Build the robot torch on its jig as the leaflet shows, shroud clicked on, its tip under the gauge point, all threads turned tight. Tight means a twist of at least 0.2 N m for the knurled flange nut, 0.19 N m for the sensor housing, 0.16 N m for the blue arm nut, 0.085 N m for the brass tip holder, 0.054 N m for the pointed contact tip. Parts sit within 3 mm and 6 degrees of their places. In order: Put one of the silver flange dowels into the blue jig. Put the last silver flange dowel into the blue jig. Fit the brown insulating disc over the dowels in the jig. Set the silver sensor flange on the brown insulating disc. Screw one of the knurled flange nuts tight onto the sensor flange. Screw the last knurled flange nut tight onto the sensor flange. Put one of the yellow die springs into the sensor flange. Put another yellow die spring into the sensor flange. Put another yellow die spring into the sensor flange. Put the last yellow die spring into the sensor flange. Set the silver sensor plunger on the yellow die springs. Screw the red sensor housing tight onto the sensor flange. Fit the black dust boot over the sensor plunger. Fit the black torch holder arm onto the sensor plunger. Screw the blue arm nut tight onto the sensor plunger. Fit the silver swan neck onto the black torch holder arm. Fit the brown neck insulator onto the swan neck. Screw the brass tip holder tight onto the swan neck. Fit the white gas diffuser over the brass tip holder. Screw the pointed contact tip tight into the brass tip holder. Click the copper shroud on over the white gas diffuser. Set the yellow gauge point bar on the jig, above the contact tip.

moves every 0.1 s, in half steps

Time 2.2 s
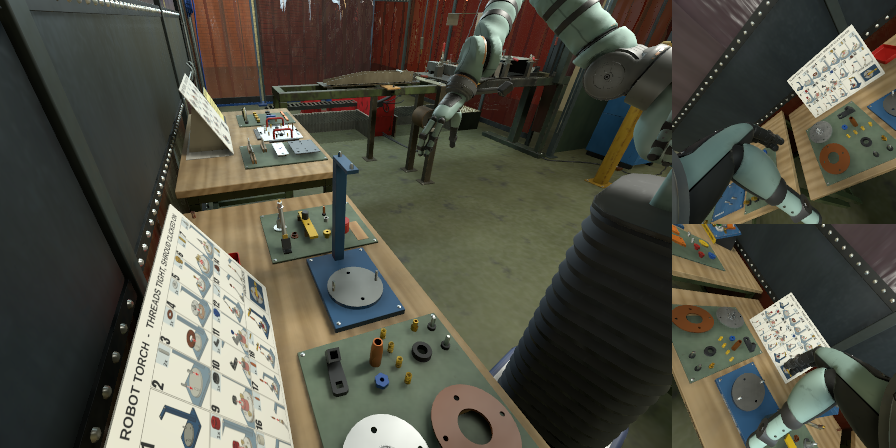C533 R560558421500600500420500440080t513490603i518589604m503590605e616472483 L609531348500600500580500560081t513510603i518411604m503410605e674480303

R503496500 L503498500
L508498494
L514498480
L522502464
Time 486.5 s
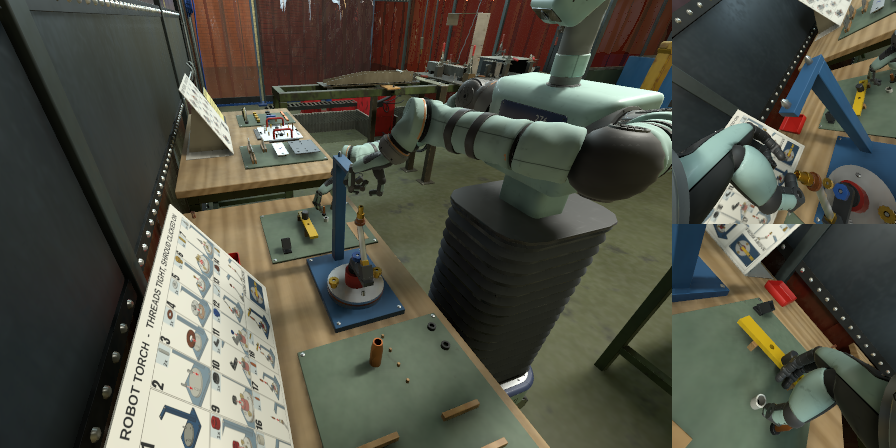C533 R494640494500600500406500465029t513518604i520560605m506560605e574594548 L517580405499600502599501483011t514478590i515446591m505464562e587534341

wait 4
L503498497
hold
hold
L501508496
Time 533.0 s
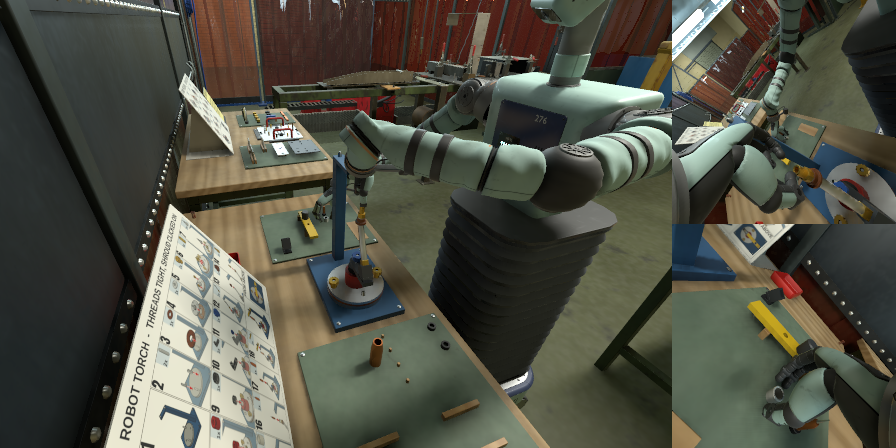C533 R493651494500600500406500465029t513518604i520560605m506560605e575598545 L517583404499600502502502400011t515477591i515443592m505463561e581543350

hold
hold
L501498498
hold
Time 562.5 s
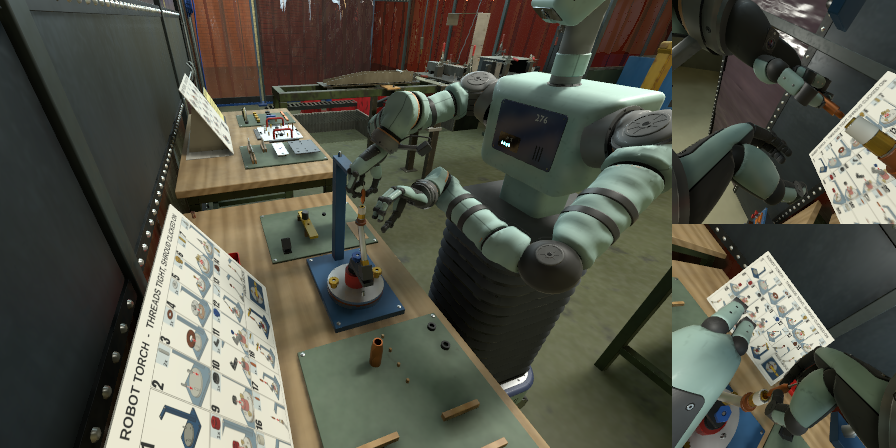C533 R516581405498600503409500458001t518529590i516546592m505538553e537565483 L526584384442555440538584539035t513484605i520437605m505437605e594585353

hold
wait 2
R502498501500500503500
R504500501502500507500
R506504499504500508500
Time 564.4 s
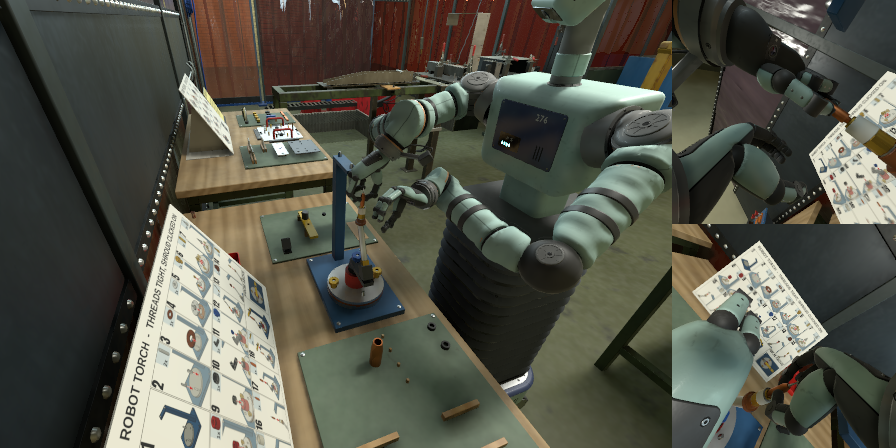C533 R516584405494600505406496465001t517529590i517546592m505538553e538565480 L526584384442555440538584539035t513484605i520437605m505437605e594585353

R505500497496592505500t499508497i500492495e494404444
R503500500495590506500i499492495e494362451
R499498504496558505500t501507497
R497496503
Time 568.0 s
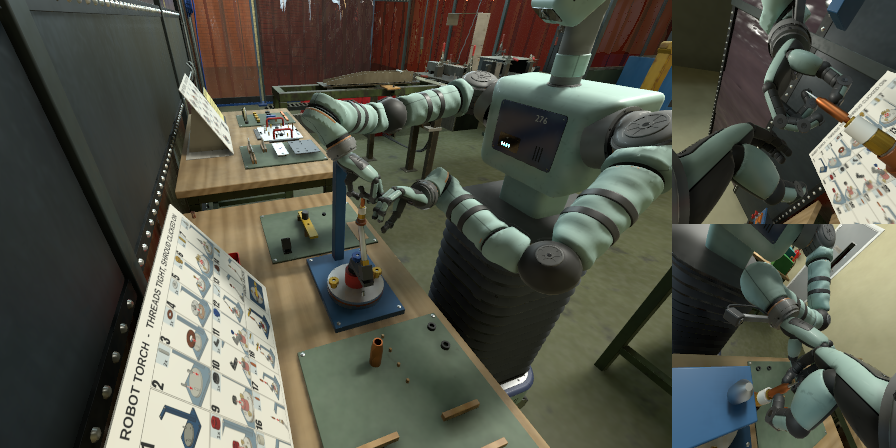C533 R517583403498600501587502450007t515525590i515553592m505536562e539552468 L526584384442555440538584539035t513484605i520437605m505437605e594585353

hold
R503496503500502500500t500502500i500497500
R503496503500504500500t500505500i500495500
R503498503500506500500
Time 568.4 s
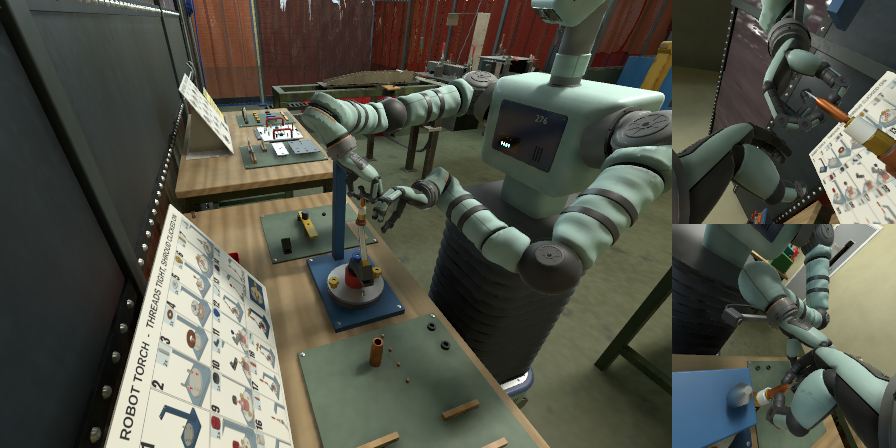C533 R517583403498600501586502449004t515527590i515551592m505536562e539552469 L526584384442555440538584539035t513484605i520437605m505437605e594585353

Ri501495500
R503496503499504502500t500497500i501495500
R503496500499512502500t500498500i500499499
R502496501500548500500t500502499i500498498m500500499
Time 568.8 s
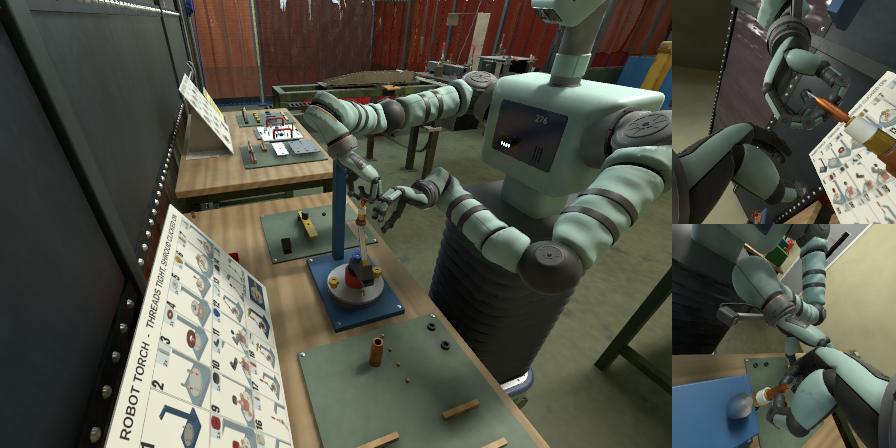C533 R517583402498600502580503440002t514527590i516547592m505536562e538553471 L526584384442555440538584539035t513484605i520437605m505437605e594585353

R503498503497588500500t501507497i501496497m500500497e482552579
R502498504496604502500i501494497
R502496504496608502500m500500497
R503496503497606500500t501507497i501493497m500500497e496520559
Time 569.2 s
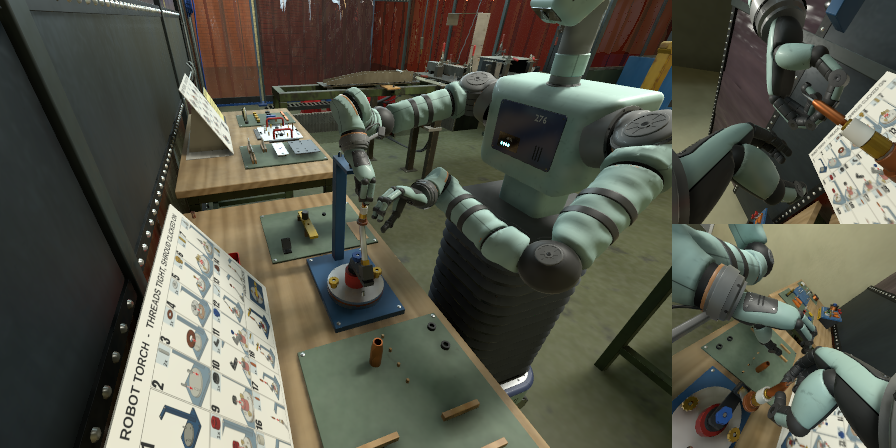C533 R517583403497600502513503401000t514529590i516546591m505536559e535562488 L526584384442555440538584539035t513484605i520437605m505437605e594585353

R504496501497606500500
R504498498496608502500m500500497
R504498498496606502500t502508497e495484496
R504498498496606502500
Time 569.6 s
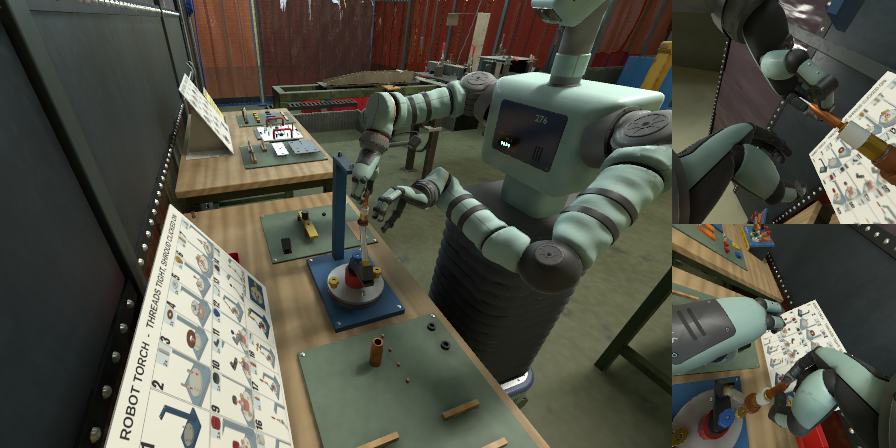C533 R517583403499600501437500422000t514529590i516546591m506536555e534560493 L526584384442555440538584539035t513484605i520437605m505437605e594585353

R504498498497608503500m500500498
R504498498499608502500
R504500498499608502500
R503500497500606503500
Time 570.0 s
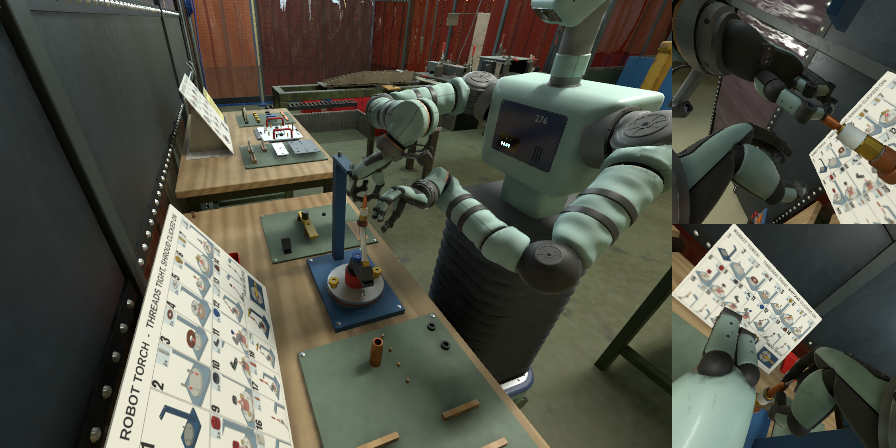C533 R517583403499600500401499484000t514529590i516546591m506536554e534551481 L526584384442555440538584539035t513484605i520437605m505437605e594585353

R503498497500600503500m500501499e522416420
R503498500502562504500
R502496501503522503500
hold
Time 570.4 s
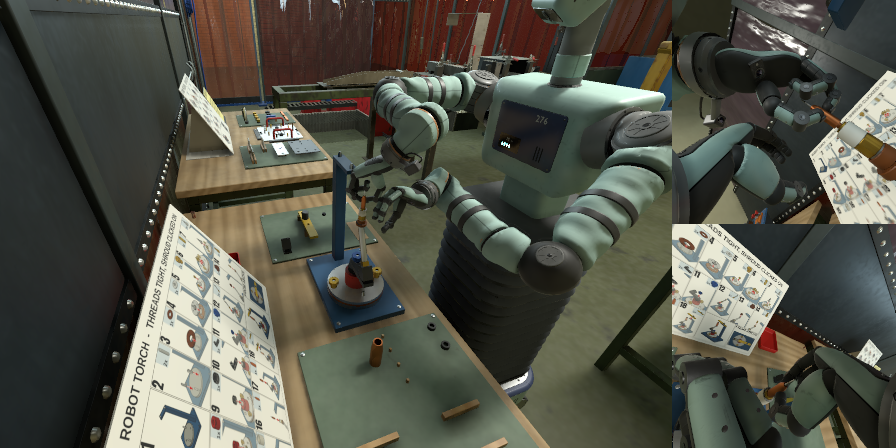C533 R517583403497600501405497531000t514529590i516546591m506537553e537539470 L526584384442555440538584539035t513484605i520437605m505437605e594586353

hold
hold
hold
R503498500500498500500t502505498i501496498
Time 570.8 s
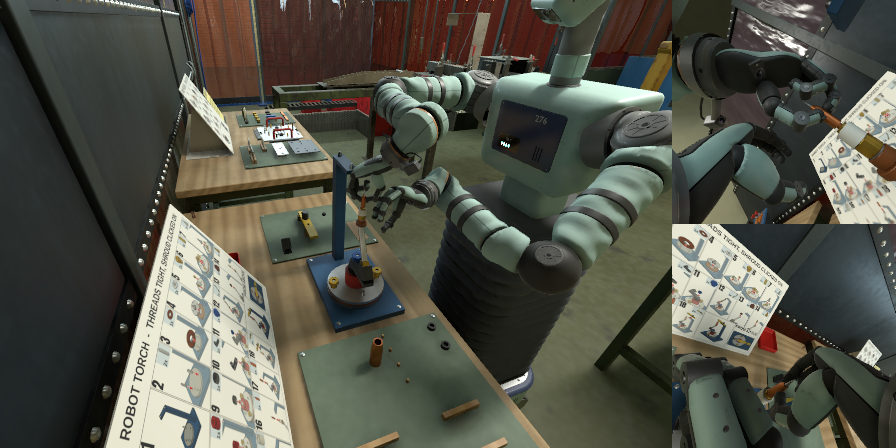C533 R517583403497600501405497531000t514529590i516546591m506537553e537539470 L526584384442555440538584539035t513484605i520437605m505437605e594586353

R503498500500494500500t500501500i500499500
R503498500501490498500t500499500i500501500
R502500501501482498500t500498500i500502500
R502500501501448498500t500497500i500502500
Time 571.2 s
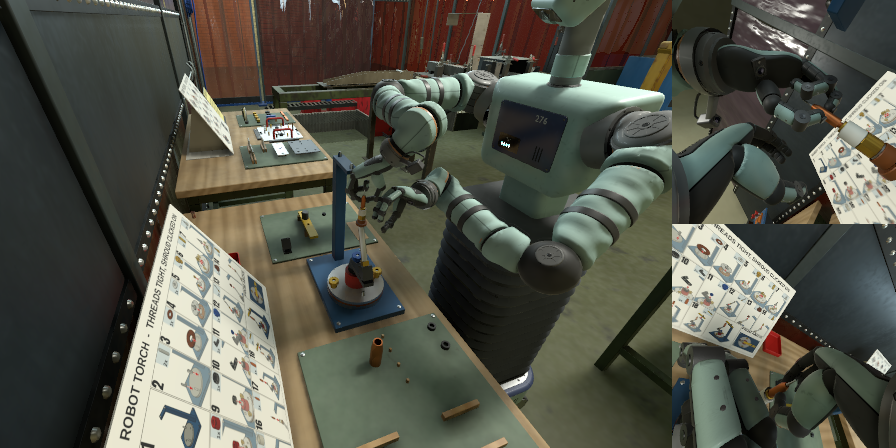C533 R517583403498600502401498517002t513528591i516548592m506537553e537541472 L526584384442555440538584539035t513484605i520437605m505437605e594586353

R503498500501412498500t500497500i499502500
R503498503500398500500t500496500i499506500m500499503
R502498504500394500500t501498500i499505500m500499506
R500496503501392498500m500499507
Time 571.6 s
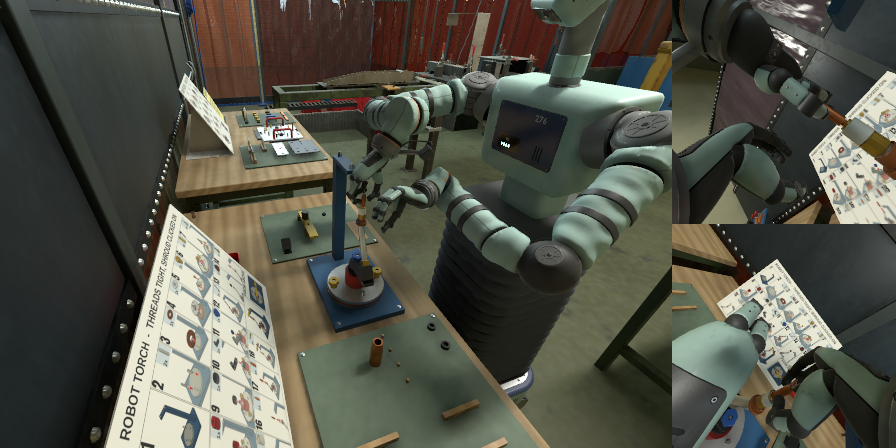C533 R517584403499600502418500443007t514524590i515553592m506536557e533555487 L526584384442555440538584539035t513484605i520437605m505437605e594586353

R500496503501394498500m500500506
R502496501500394500500
R500498500500392500500
R500498500501394498500m500501502
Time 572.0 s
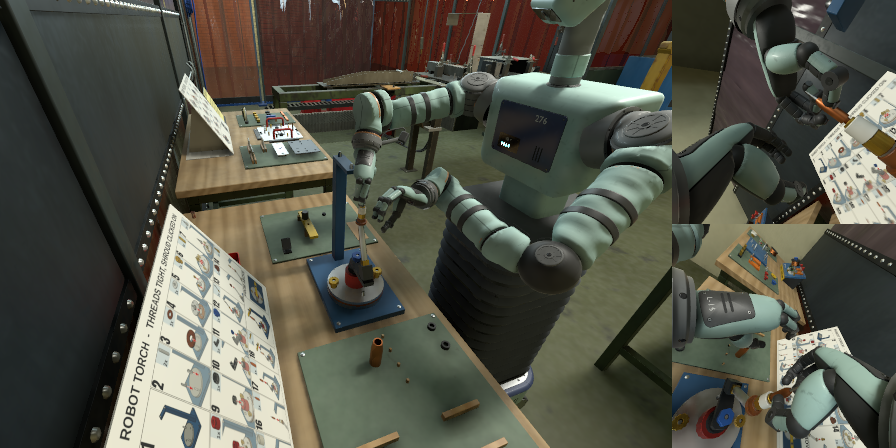C533 R517584403497600502485502401008t514525590i515554592m506536561e534560494 L526584384442555440538584539035t513484605i520437605m505437605e594586353

R501496498501394496500
R503496500500394497500
R503496500501394498500
R503496500503394500500
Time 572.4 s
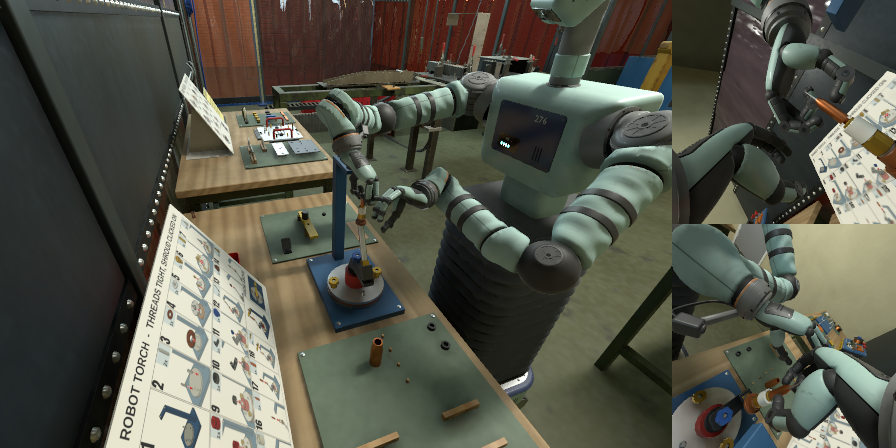C533 R517584403498600501554502416008t514524590i515554592m506537563e535558483 L526584384442555440538584539035t513484605i520437605m505437605e594586353

R503496500503402500500
R503496500502440501500
R504496501502480501500
R505496504502496501500
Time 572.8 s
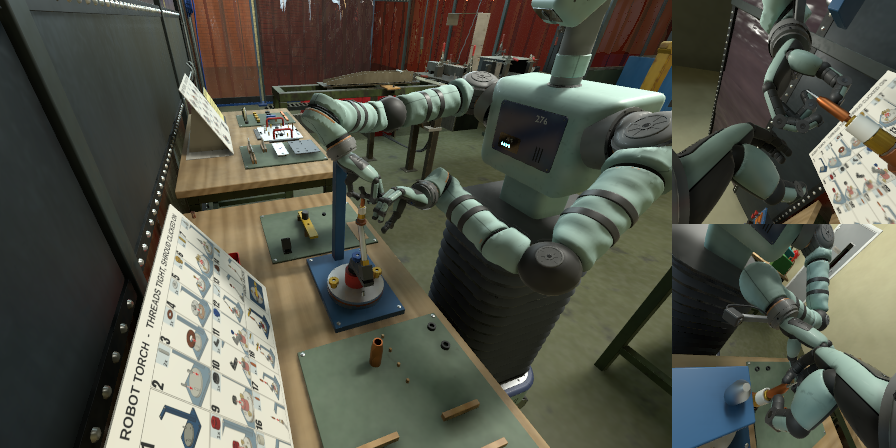C533 R517583402499600501587502450008t514524590i515554592m506537563e538551469 L526584383442555440538584539035t513484605i520437605m505437605e594586353

hold
Rt500503500i500497500
R502498501500502500500t501505500i501495500
R502498501500504500500t500504500
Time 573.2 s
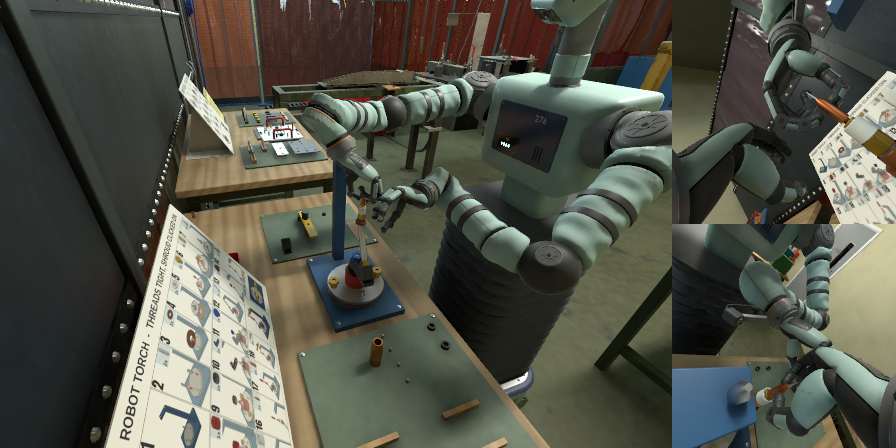C533 R517583403499600501586502450004t515527590i515551592m506537563e539551469 L526584384442555440538584539035t513484605i520437605m505437605e594586353

R503498503502506501500t500503500i501495500
R503496503502506501500i501495500
R503496503500504500500t500498500i500499500
R503498503497512500500t500500499i500498498m500500499
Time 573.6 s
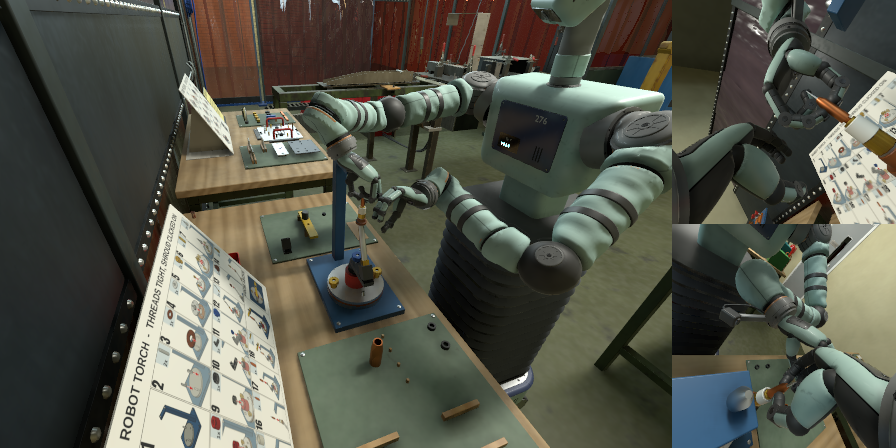C533 R517583403498600501584502445002t514527591i516548592m506537563e538551470 L526584384442555440538584539035t513484605i520437605m505437605e594586353

R503498503499548502500t501504497i501496497m500500497
R503498503499586502500t501507496i501494496
R502496504497604500500m500500497e487544585
R502496504496608502500m500500497
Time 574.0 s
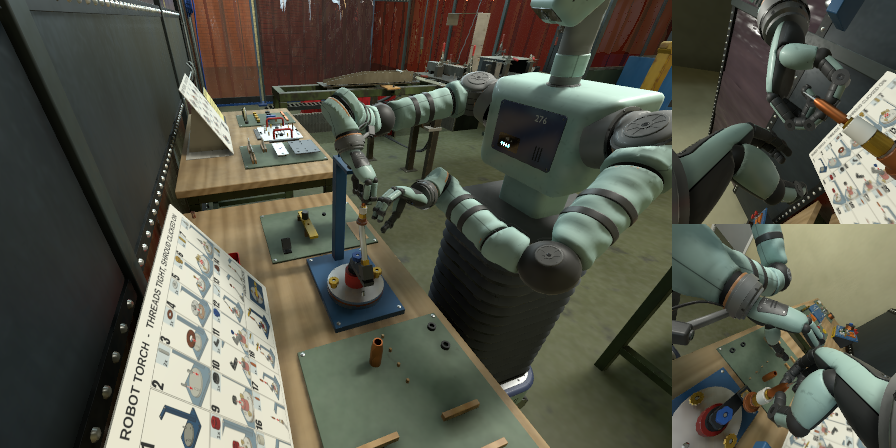C533 R517584403498600503534503406000t514529589i516546591m506537559e535559485 L526584384442555440538584539035t513484605i520437605m505437605e594585353

R504496501496608502500t501507497i501494497
R506496499494606501500m500500497
R504496498496606502500e495488519
R503496500497608500500
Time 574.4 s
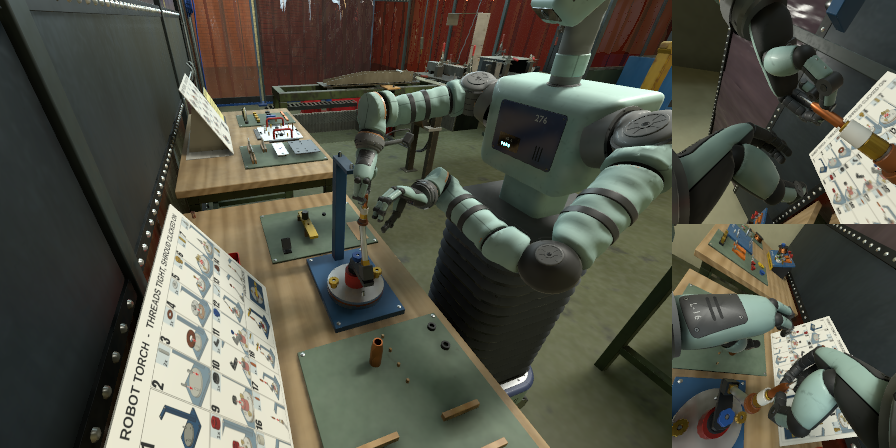C533 R517583403498600502463501407000t514529590i516546591m506537556e533558495 L526584384442555440538584539035t513484605i520437605m505437605e594585353

R503498500496608502500t502508497m500500498
R503498497497608503500
R503498497499608502500
R504498498499608502500m500500498
